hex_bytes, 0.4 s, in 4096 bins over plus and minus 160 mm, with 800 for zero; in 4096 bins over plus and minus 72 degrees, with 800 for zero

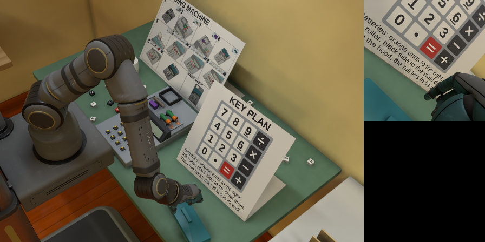R 25 1021 594, 0 100 0, 90 0 44, 49, tips 13 -2 104, 12 82 106, 5 36 62. Base. Camera 1101, 1 75 66, 100 -1 0

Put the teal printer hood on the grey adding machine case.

7F07F38008028067FA644800800800800800800800800800800800800
